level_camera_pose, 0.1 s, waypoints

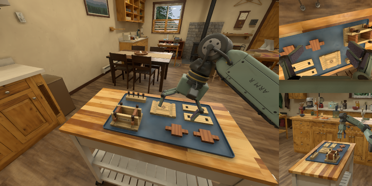R 147 289 307, -26 97 1, -87 -23 43, 120. Base. Camera 1366, 0 54 84, 100 0 0
R537572327474597501413477543120 B500500500

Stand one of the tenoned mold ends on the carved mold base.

R540577326488599505407487534120
